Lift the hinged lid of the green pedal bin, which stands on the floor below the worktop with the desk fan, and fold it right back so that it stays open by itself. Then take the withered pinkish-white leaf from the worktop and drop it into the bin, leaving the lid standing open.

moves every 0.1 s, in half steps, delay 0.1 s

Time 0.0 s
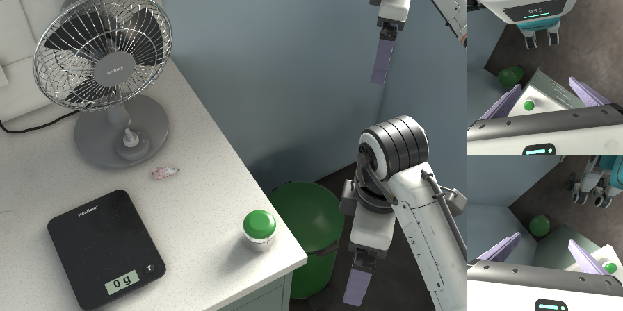C554 R564722469500600500471500404128e599679407 L537710353500600500471500404128e565679293

hold
R496518507
R491544520e475514499
R485572531501494501500e470516501
R479590536504486504486e472516499
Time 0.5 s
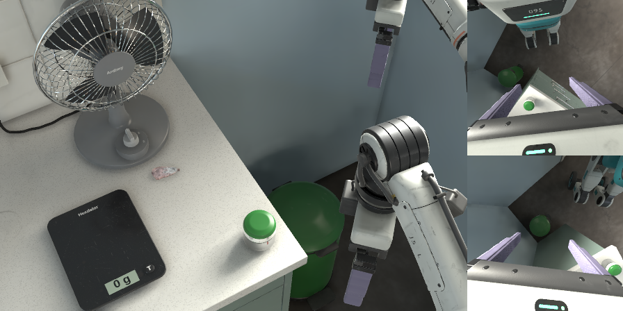C554 R563731473500600500473500404128e595681407 L537710353500600500471500404128e565679293

R480600538505478509500e473514498
R480604538507474510487e483512502
R481606535510472510500e494506508
R482606531511468512487e497506511
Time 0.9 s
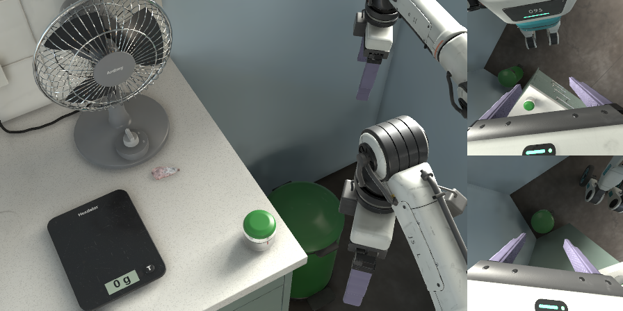C554 R558754481493600504491504400101e591684408 L537710353500600500471500404128e565679293

R486604526510466513500e495508515
R488602522510466513489e496510523
R488600519510466513500e503510530
R490598515510464513488e507510537
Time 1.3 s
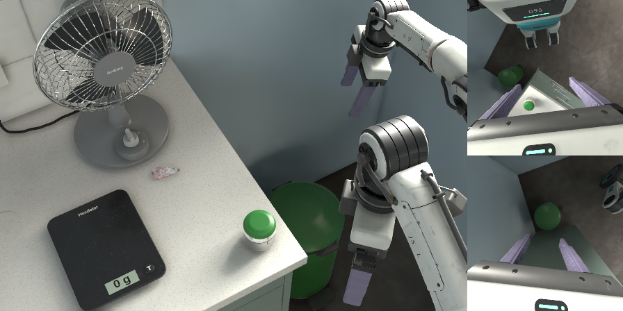C554 R555779487480598508520512403068e591686414 L537710353500600500471500404128e565679293

R493596513510464513500e513512543
R495592510511466514489
R497590506511466514500
R498590504511464512489
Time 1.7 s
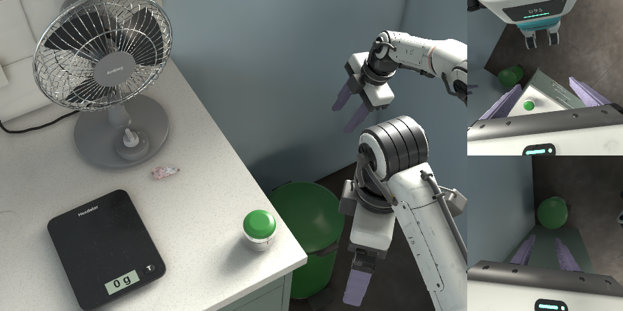C554 R554800488468594508543522412045e595689426 L538710353500600500471500404128e565679293

R499590501511464512500
R499590499510466513489
R502588496510466513500e549550578
R504590493510464513489e512558557
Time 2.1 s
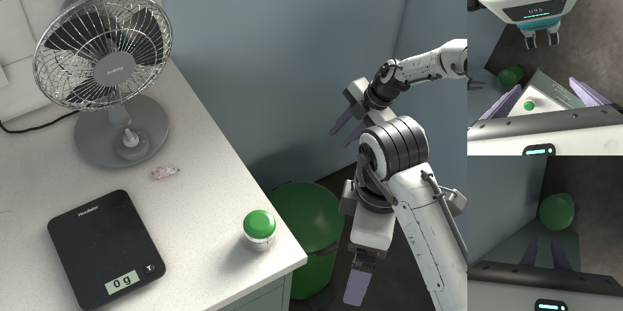C554 R554820488458591505562532428023e605698443 L538710353500600500471500404128e565679293

R505590490510464513500e475564537
R506590489510464513489e453572525
R507590487510464513500e443582518
R509592486511464514491e436596511
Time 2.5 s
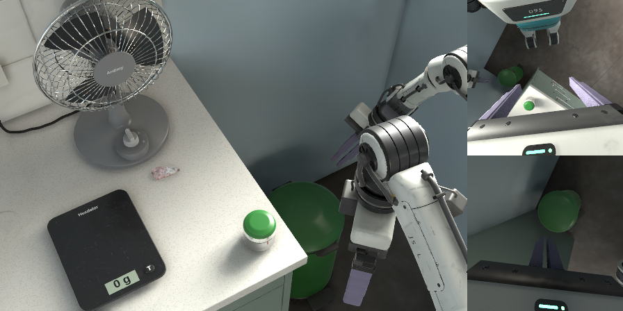C554 R556837485450587499573541446009e596714449 L538710353500600500471500404128e565679293

R510594482511464514500e433610502
R512598481512466513500e438626495
R515600475512466513500e448638489
R518602472510466513500e465642481
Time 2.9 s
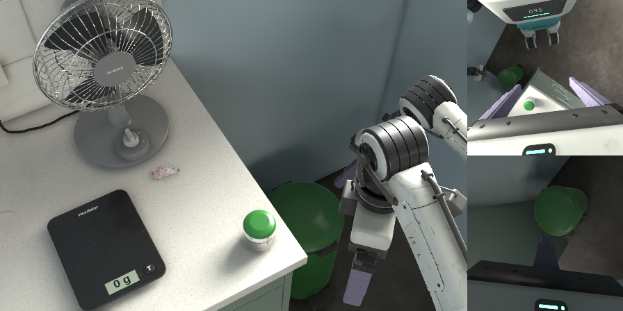C554 R558859481443582491580552471000e583741448 L537710353500600500471500404128e565679293

R521604469508468512500e484646477 Le499502501
R524606467508470512500e499642470
R525606465508474509500e514634468
R525602463507480507500e528622468
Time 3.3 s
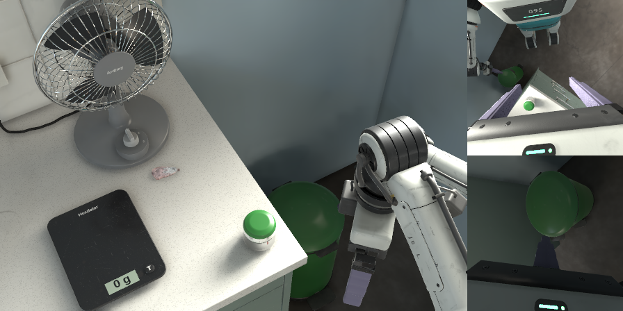C554 R563884473439577481579561494000e582772442 L537710353500600500471500404128e565679293

R527602461504488504500e536610466
R528600463501494501500e542600463
R526588467e542584463
R522568477e539566466
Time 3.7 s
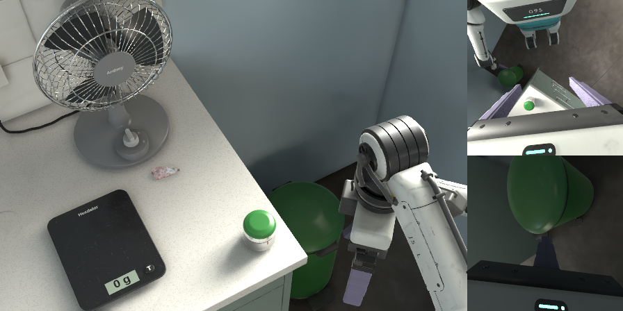C554 R568903466439576479578562499000e592794435 L537710353500600500471500404128e565679293

R513542485e525540474
hold
R500502500
R500500500
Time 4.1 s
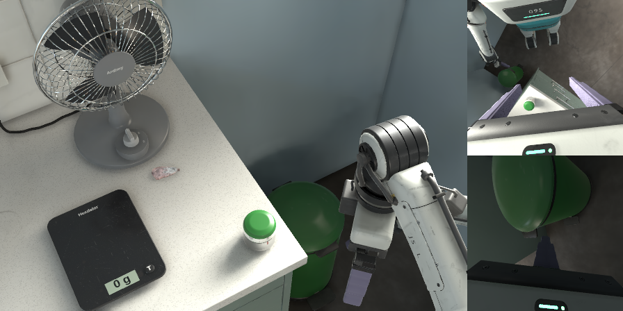C554 R569908464439577479578562498000e595799431 L537710353500600500471500404128e565679293

hold
R490512498500504500500
R476532495500510500500e515526478
R471544492500512500500e524536470
R469546491500512500500e529532478
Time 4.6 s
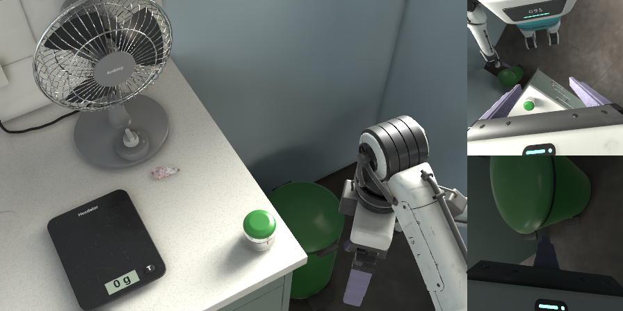C554 R565914463438576483578562494000e598804428 L537710353500600500471500404128e565679293

R472540493503510500500e530522491
R478530494e533518500
R484512498e513506499
R492490497500500500500e475492494
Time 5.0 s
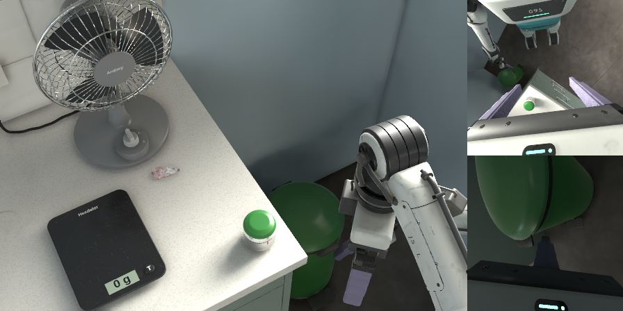C554 R560920461437577486578562491000e604807427 L538710353500600500471500404128e565679293

R494468497
R500452497
R500436500
R496418501500502500500
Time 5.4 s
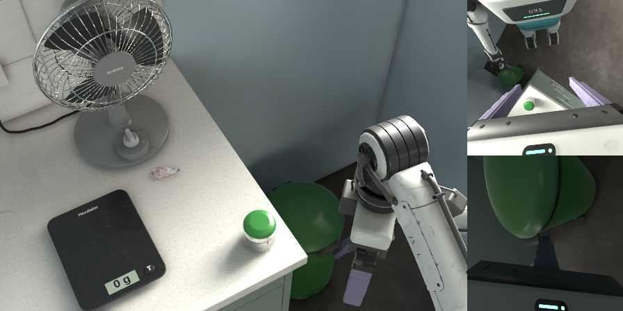C554 R560910461437577486578562491000e590800424 L537710353500600500471500404128e565679293

R488406508503504500500
R481404515503504500500
R475406523504506502500
R471406530506508503500
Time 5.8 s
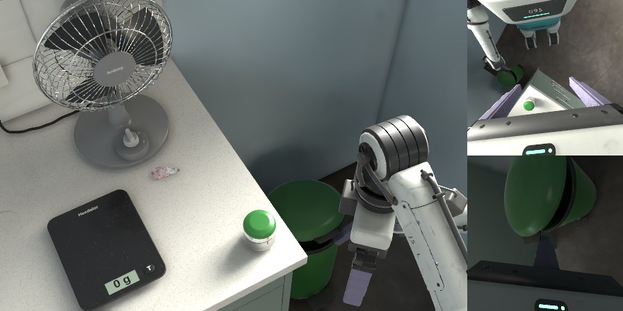C554 R558890465437577492578562490000e575786421 L538710353500600500471500404128e565679293

R466410540507508502500
R463414546507508502500
R460418554507510502500
R459424558507512502500
